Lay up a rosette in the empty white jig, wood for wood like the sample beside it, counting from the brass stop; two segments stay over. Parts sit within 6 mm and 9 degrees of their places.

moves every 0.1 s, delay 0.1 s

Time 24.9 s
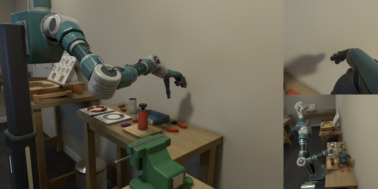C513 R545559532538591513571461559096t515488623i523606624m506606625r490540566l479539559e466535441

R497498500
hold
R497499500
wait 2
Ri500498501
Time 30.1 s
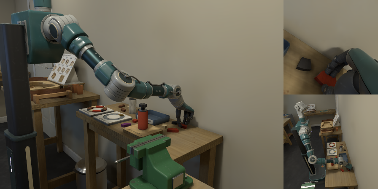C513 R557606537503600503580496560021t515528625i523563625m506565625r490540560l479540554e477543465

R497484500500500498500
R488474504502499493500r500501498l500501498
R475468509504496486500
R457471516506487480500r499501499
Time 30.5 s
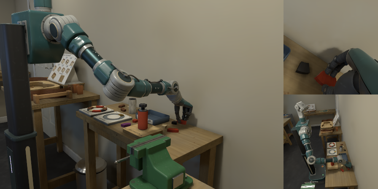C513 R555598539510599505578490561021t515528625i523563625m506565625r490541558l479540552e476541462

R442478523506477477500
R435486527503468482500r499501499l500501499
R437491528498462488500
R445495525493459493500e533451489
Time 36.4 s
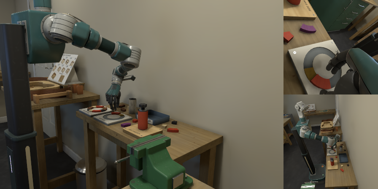C513 R461595582502600502468503405042t515517624i524574626m507574626r490541561l478539556e485519536

R507479492511550501500r500500502e526495446
R509484491512553502500r500500502e523498436
R510488490512554504500r500500502e518499431
R510491489512555506500r500500502e512499428
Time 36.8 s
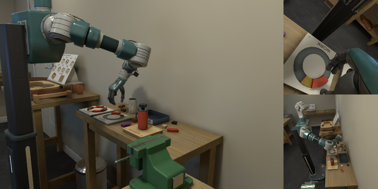C513 R465586580506599515415513450040t515519624i524574626m507574626r490541564l479539559e496515515

R512492489513554507500e506498426
R514493488513554507500r500499501e500496426
R517495487512554508500e495493430
R518496486512554509500
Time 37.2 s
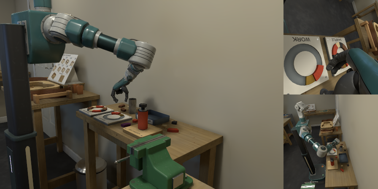C513 R471582575512596526403505525040t515519624i524574626m507574626r490540566l479539559e499514486

R518497486511549509500
R516498488509542508500
R515499490507536507500e488497468
R513499491506533506500e485506470
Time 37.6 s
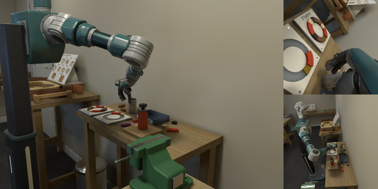C513 R480581569518594529444486581040t515519624i524574626m507574626r490540566l479539559e493510461

R513498490505532506500e483511472
R513498489506531506500e482513474
R514499489506531505500
R516499488506533505500
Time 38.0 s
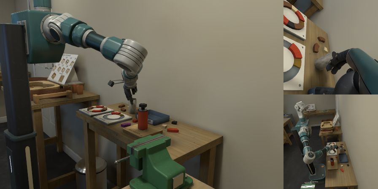C513 R486580566521594528479476595040t515519624i524574626m507574626r490540566l479539559e488514453

R519498488507536506500
R522499486508539506500
R526500483509544506500
R531500479510549507500
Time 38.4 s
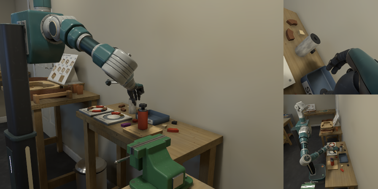C513 R494580560525593526530467589040t515519624i524574626m507574626r490540566l479539559e479522445

R536501476511552507500
R538503474511552506500
R540506473509551506500
R543509472507549508500
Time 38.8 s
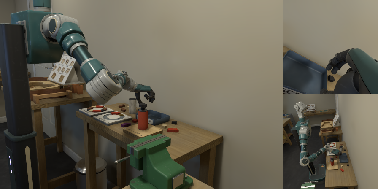C513 R510580549532593520583463541040t515519624i524574626m507574626r490540566l479539559e465540445

R546515472502546513500
R544522474497540519500e507521545
R532530483493527522500e514511540
R519535491493514520500e513505531
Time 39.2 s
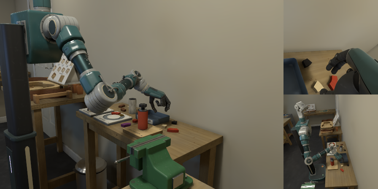C513 R528588537519598506597482484040t515519624i524574626m507574626r490540566l479539559e460554459

R507531496495506512500
R501520498498502505500
R498509500
hold
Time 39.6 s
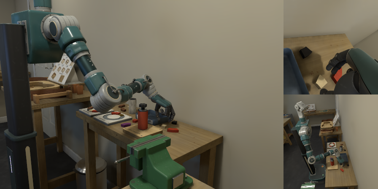C513 R532599535504600499597496477040t515519624i524574626m507574626r490540566l479539559e463556468

hold
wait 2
R499504500t500503500i500498500m500498500
R501508499t500504500i500497500m500497499
R501513499t500502500i500498500m500498500
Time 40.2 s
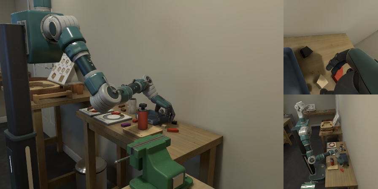C513 R532600535504600499597496477040t515519624i524574626m507574626r490540566l479539559e463556468

R500515500t500503499i500498499m500498499
R498512500t499500500i500500499m499500500
R498507500t500499500i500501500m499500500
Ri500501501m500501501
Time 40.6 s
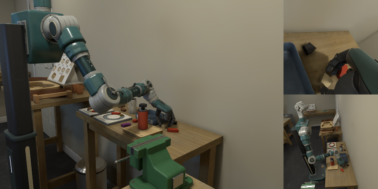C513 R532605535504600499597496477033t515523624i524571625m506571625r490540566l479539559e462557469

Rm501500500
hold
Rt500504501i500494500m500494500
Rt500504500m500495500
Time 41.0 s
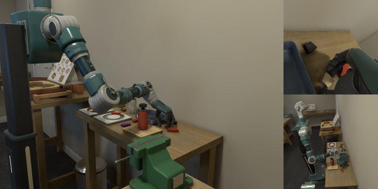C513 R532606535504600499597496477035t515522624i524572626m507572625r490540566l479539559e461557469

Rt500505500i500493500m500495500
Rt500505500i500494500m500494500
Ri500494500
Rt500504500i500493500m500495500
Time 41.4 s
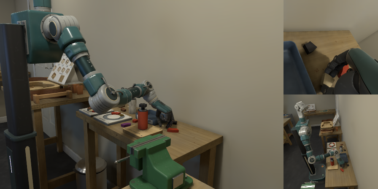C513 R532606535504600499597496477022t515527625i524564626m507564626r490540566l479539559e461557469

Rt500503499i500498499m500499499
Rt500508498i499497498m500498498r500500499l500500499
Rt501513497i499496498m499496498r500500497l500500497
Ri499494498m499495498l501500497
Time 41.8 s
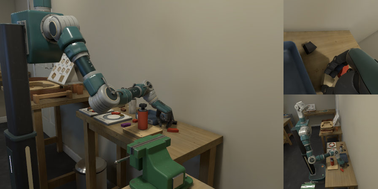C513 R532606535504600499597496477020t515528625i524562625m507563625r490540565l479539559e461557469

Rt501512497i499493498m500494498r500500497
Rm500494498r500500497l501501497
hold
Rr500500497
Rr500501497l500500498
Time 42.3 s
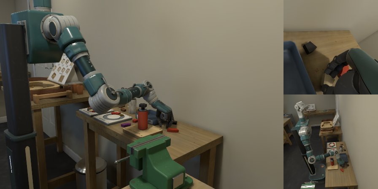C513 R532606535504600499597496477019t515528625i524562625m506563625r490540560l479540554e461557469

R498498500
R498495500
R499489500r500501498l500501499
R499483500
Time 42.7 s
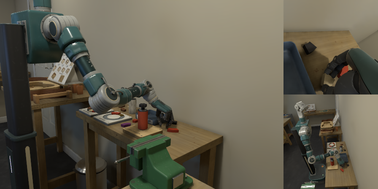C513 R532605535504600499597496477019t515528625i524562625m506563625r490541558l479540553e461557469

R497476502500498498500
R493472503501496496500t502512497r499501499l500501499
R489471504502492493500e502492482
R484474506503489491500
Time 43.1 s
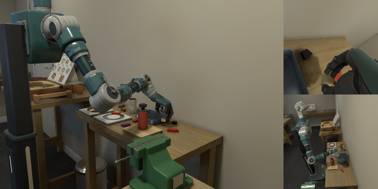C513 R530594536510600501598491482019t515528625i524562625m506563625r490542556l478541551e462555465

R478477509504484488500
R471479513504478485500
R463480518502470485500
R454483523500463486500e500475463
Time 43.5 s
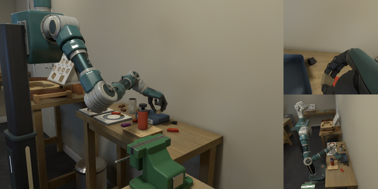C513 R522586540525596509597474505019t516528625i524562625m506563625r490542556l478542551e460552457

R448487526498458488500e509468467
R445491528495455492500e518464475
R446494529493454495500e526463486
R447497529492454496500e529466496
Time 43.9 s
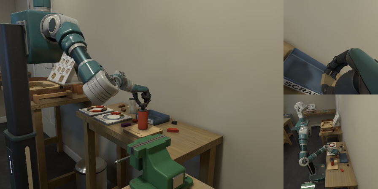C513 R501580552531593521572463559019t516528625i524562625m506563625r490542556l478542551e463541444

R447500529492455495500e530471505
R446501529493454495500
R448504529493455496500
R451507528492457498500
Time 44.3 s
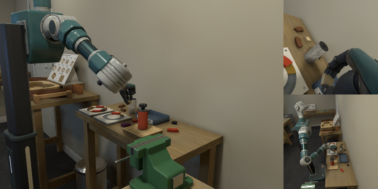C513 R479580564522594527518468593019t516528625i524562625m506563625r490542556l478542551e474530446

R455510527490460500500
R459513525487463503500
R464516523485467505500
R469521520485472506500
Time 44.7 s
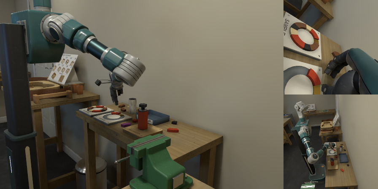C513 R461586575508597521466483593019t516528625i524562625m506563625r490542556l478542551e487527462

R475526516486477506500
R483525510490485505500
R491521505494493503500
R496514501
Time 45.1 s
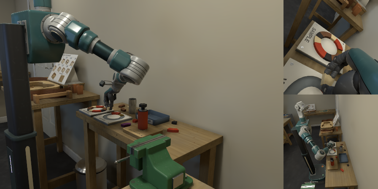C513 R452596580498600505443495582019t516528625i524562625m506563625r490542556l478542551e491529482

R498507500
R499502500500500500500
hold
hold
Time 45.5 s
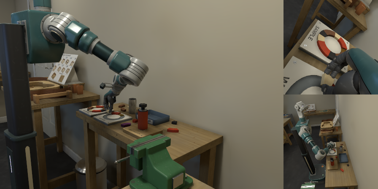C513 R452599580497600503442496582019t516528625i524562625m506563625r490542556l478542551e491531484

hold
R498500501501498499500
R498500501501497499500t500512496r500501499
R499504501
R499508501500499499500
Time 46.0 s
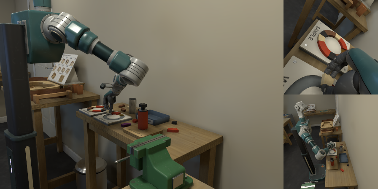C513 R452599580498600504440495580019t515528624i524562625m506563625r490542556l478542551e491531485

R498510500
R498508500
R500505500500503500500
R500502502500505500500
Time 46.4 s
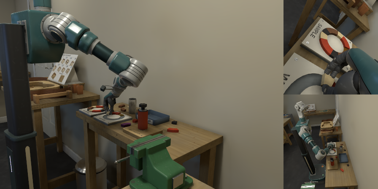C513 R452602581499600504440496580019t515528624i524562625m506563625r490543556l478542551e490533485

R500501502500504500500
R499500501500502500500
hold
hold
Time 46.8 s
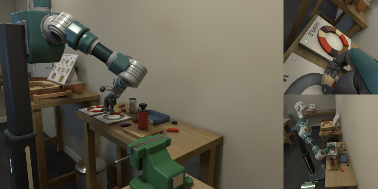C513 R452603581498600504444496583019t515528624i524562625m506562625r490543556l478542551e489533485

Rt501510498i499495499m500497499
Rt500503500i500498500m500499500
Rt500499500i500501500m500501500
Rt500499500m500501500
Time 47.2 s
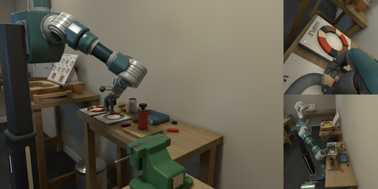C513 R452603581498600504444496583021t515527624i524562626m506563626r490543556l478542551e489533485

Rt500498500i500502500m500502500
Rt500498500i500503500m500503500
Rt500496500i500503500m500503500
hold
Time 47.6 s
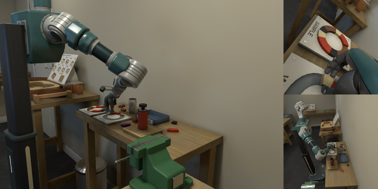C513 R452603581498600504444496583025t515525624i524565626m506566625r490543556l478542551e489533485

hold
Rt500498500i500501500
R499498500t500497500i500503500m500503500r500500501l500500501
R499493500t500492500i500508500m500508500r500498504l500499504
R499486502502500499500t500494500r500499504l500499503
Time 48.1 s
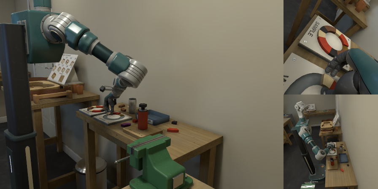C513 R452603581498600504444496583032t515521624i524568626m506568625r490543556l478542551e489533485

R500476509509499497500t500499500r500498506l501498505
R502470518516498494500l500500503e504492494
R507474536521496492500r500500504l500500503e503497506
R511483554522495492500r500500502l500500502
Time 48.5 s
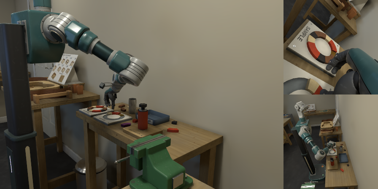C513 R455591589505597523441484579041t515518624i524574626m506575626r490540563l478540557e491531484

R514492567515494494500r500500502
R516498571506494496500r500500502
R517503572497493499500l501500501
R516506569491494501500r500500501
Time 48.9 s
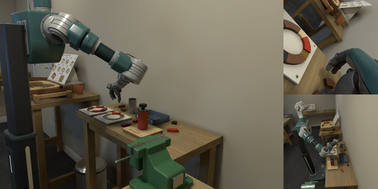C513 R462590618508594534433480572041t515519624i524574626m506575626r490541566l478540558e490532507

R512508555484495504500
R507510538480497506500l500499501
R504512522482498506500
R502513513486499504500
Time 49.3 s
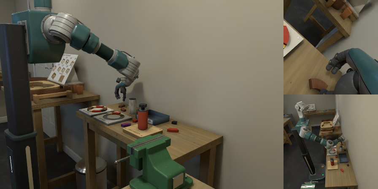C513 R466594634500599513430490571041t515519624i524574626m506575626r490540566l479539559e482530530

R501512506492500502500
R499508502
hold
hold
